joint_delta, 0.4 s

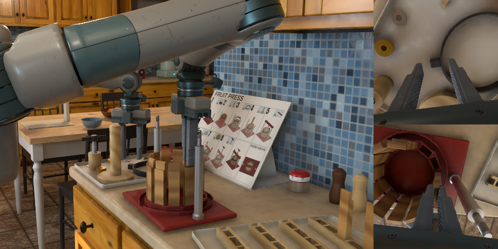R joints 109 18 -111 105 -75 72 85, 550 -28 151, 0 0 -100, -6 -100 0, 8. L joints 89 61 -99 97 88 -80 -99, 597 434 53, 0 0 -100, 70 -71 0, 46. Torso joints 775. Base. Camera -26 -955 443, 51 84 -18, 85 -52 1

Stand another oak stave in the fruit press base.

R494500496502492495503492 B500500500
